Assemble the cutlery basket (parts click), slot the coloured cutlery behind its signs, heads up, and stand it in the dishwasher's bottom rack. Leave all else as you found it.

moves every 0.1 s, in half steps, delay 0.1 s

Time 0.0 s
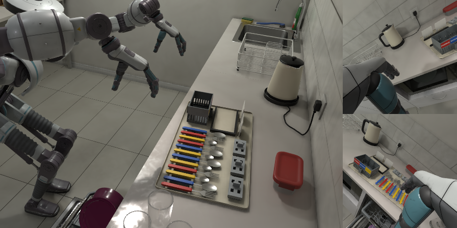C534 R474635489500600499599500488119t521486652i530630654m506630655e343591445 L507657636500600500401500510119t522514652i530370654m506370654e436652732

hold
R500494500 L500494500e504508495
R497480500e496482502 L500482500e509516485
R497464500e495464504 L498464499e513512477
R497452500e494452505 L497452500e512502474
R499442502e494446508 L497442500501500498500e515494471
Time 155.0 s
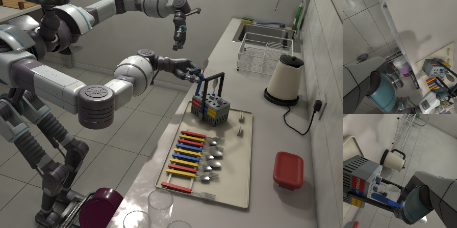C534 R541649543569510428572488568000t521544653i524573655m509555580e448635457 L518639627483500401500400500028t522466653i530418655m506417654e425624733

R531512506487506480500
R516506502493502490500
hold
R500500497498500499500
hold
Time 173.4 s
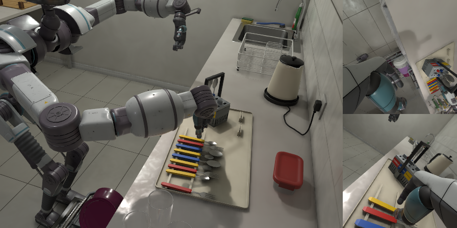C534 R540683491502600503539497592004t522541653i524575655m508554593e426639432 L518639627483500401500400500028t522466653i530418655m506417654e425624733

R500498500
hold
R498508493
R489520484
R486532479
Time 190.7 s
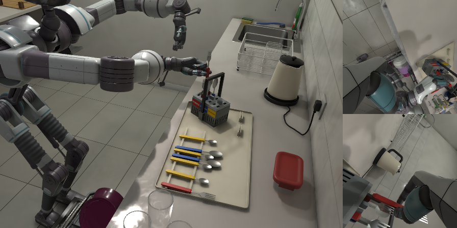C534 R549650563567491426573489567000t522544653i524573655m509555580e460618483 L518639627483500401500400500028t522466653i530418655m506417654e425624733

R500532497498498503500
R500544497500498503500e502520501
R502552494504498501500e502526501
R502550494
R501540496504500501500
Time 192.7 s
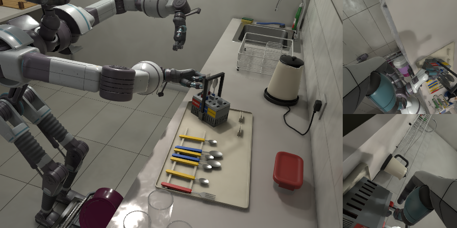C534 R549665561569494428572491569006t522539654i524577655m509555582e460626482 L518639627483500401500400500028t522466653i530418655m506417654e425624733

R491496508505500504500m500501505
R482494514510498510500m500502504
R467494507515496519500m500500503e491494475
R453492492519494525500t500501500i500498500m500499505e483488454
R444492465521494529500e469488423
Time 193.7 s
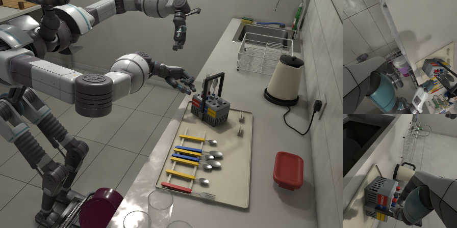C534 R531666545569539439567497575004t522540653i524575655m509555592e446623454 L518639627483500401500400500028t522466653i530418655m506417654e425624733

R489506383520492530500e399484389
R494508380520492530500e399484405
R497514379520492530500e401484416
R503508378519492527500e405480430
R503514378518492529500e412482440
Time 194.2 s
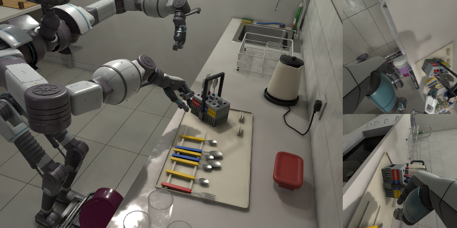C534 R528670516560565453561501580004t522540653i524575655m509555592e420619427 L518639627483500401500400500028t522466653i530418655m506417654e425624733

R504512380519492527500e421478452
R501514380519492527500
R500510379519492527500
R496514381520492530500
R495516382520492530500
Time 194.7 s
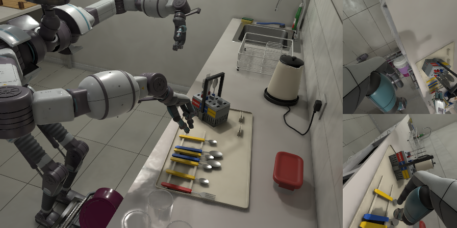C534 R527674485544585470554502584004t522540653i524575655m509555592e400615415 L518639627483500401500400500028t522466653i530418655m506417654e425624733

R495518382518490532500e481528488
R496516381518490532500e492530494
R496516384520490530500e507530500
R499518383518492529500e520524507
R502520383517492531500e535522517
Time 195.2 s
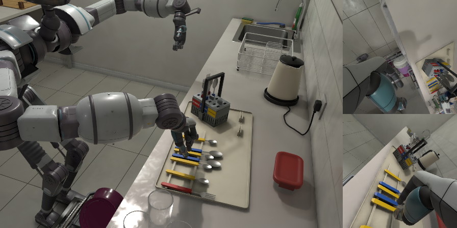C534 R524679455521597490545500589004t522540653i524575655m509555592e395622412 L518639627483500401500400500028t522466653i530418655m506417654e425624733

R504518387515492529500e552520525
R502518408512492524500e550516526
R503514434508494519500e543510526
R501504466
hold
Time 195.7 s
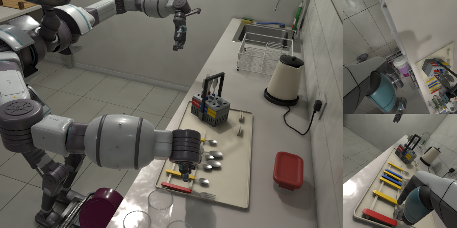C534 R524683431502600504540496591004t522540653i524575655m509555592e405627417 L518639627483500401500400500028t522466653i530418655m506417654e425624733

hold
R500502503499500502500
hold
R500502500
hold
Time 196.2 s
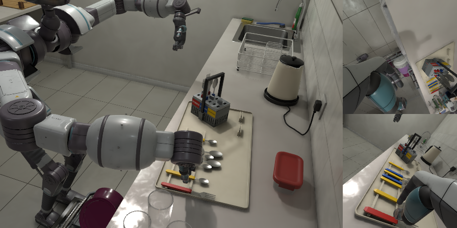C534 R524683431501600503540497591004t522540653i524575655m509555592e407627418 L518639627483500401500400500028t522466653i530418655m506417654e425624733

hold
hold
R499500502
hold
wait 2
R493512490500502500500
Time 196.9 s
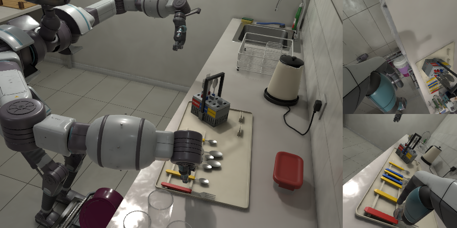C534 R523683431501600503540497592004t522540653i524575655m509555592e407627418 L518639627483500401500400500028t522466653i530418655m506417654e425624733

R490526480500506500500
R490538477500506500500
R492538484500504500500
R497528498
R501516511
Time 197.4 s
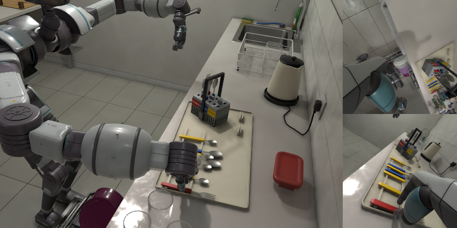C534 R521690427501600503544497590004t522540653i524575655m509555592e404630416 L518639627483500401500400500028t522466653i530418655m506417654e425624733

R507504520
R507500520e503494502
R504504511e499494502
R501508498
R499512494
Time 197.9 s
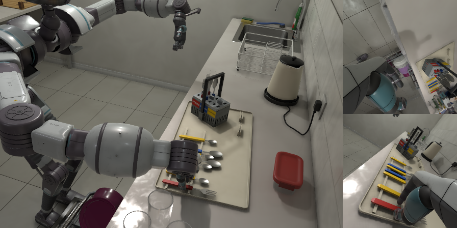C534 R522692431501600502543498590004t522540653i524575655m509555592e405630416 L518639627483500401500400500028t522466653i530418655m506417654e425624733

R500512497
R500508500
hold
Rt500502500i500497500
Rt500505500i501494500
hold
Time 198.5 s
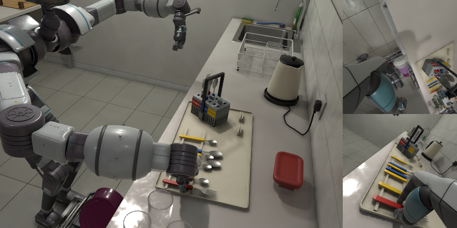C534 R522694430501600502543498590004t521541653i524575655m509555592e405631417 L518639627483500401500400500028t522466653i530418655m506417654e425624733

R500502500t500502499i500497499
Rt500505498i500495498
Rt501509497i501492497m500500496
Rt501512497i502490497
Rm500500496
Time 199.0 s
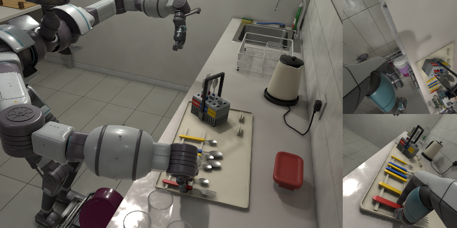C534 R522694430501600502543498590001t522542653i524571655m509555592e405631417 L518639627483500401500400500028t522466653i530418655m506417654e425624733

Rt501510497i501491497m500500496
Rt501510497m500500496
Rm500500496
R500498500i501492497m500500496
R500486500t501509498i501493498m500500496
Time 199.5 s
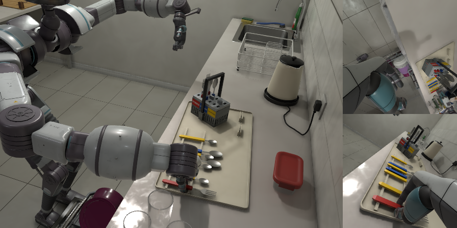C534 R522694430501600502543498590000t521542653i524571655m509555585e405631417 L518639627483500401500400500028t522466653i530418655m506417654e425624733

R501470506500502497500t501508498m500500496
R498454532495504491500t501507498i501493498m500500497
R496448560489506484500m500501498e454468477
R493450588485508476500i501493498e442464473
R495454602483510469500e445462476
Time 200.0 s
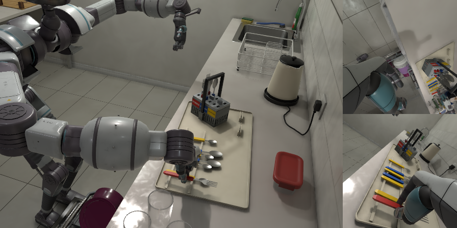C534 R522686436506600498546499589000t522543653i524572655m509555580e400627414 L518639627483500401500400500028t522466653i530418655m506417654e425624733

R496460610482510468500
R497462612483510467500
R500464611481510465500
R503468608481510465500t501506498m500499501e498462503
R501470607482510468500e511462509
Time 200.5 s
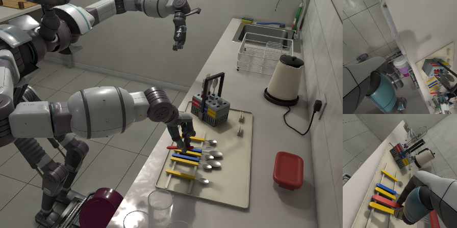C534 R523675463533592479554500584001t522543653i524572655m509556579e390618410 L518639627483500401500400500028t522466653i530418655m506417654e425624733

R499470606482508468500e523476513
R501468607482508468500i501494498e533488516
R503468608483510467500
R500464608482510468500
R500458608480510467500
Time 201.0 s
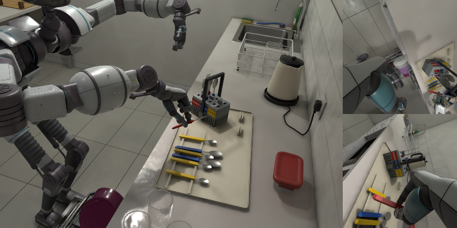C534 R525666490554574461561498579000t522543653i524571655m509555580e397613414 L518640627483500401500400500028t522466653i530418655m506417654e425625733

R499460610480510467500
R500462608480510467500e593502559 Le500498500
R503464608480510467500e599496571 Le500496500
R505466605480512467500e604498585
R509476603480512467500e605504593
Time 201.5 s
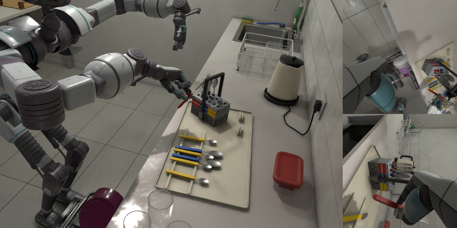C534 R526653518568548444566492574000t522543653i524571655m509555580e419614427 L518639627483500401500400500028t522466653i530418655m506417654e425625733

R516484598478512466500e602502604
R523496591477512467500
R531500584477512467500
R537516576479512469500e577522610
R542520567479510469500e565520608
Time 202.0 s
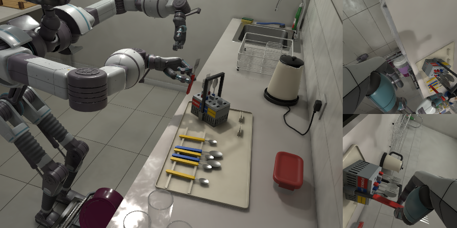C534 R531648542571516431570484569000t522543653i524571655m509555580e445616453 L518639627483500401500400500028t522466653i530418655m506417654e425624733

R537522554481508473500e549518588
R528518539486506479500e535518570
R515512519491504488500
hold
R501498498500500500500
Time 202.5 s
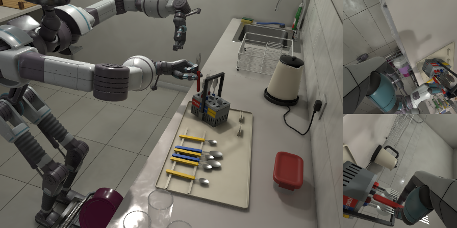C534 R538651555567492426571478567000t522543653i524572655m509555580e457621474 L518640627483500401500400500028t522466653i530418655m506417654e425625733

R500500497
hold
hold
R503502500
R503502500
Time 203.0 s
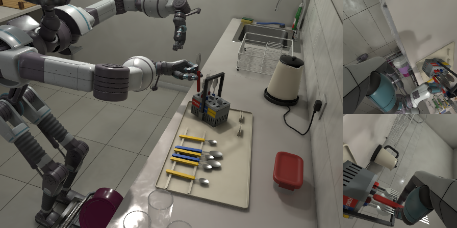C534 R538651555567491426571478567000t522543653i524572655m509555580e457621474 L518639627483500401500400500028t522466653i530418655m506417654e425624733

hold
hold
R502506497498500503500
R504514495495498504500
R504522495
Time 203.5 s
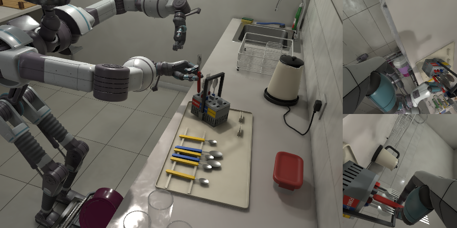C534 R539652554567491426572480567000t522543653i524572655m509555580e457621474 L518639627483500401500400500028t522466653i530418655m506417654e425624733

R504530498499500502500
R506542499500500503500e504518508
R506550499501500506500
R507546498501500506500
R504538498502500504500
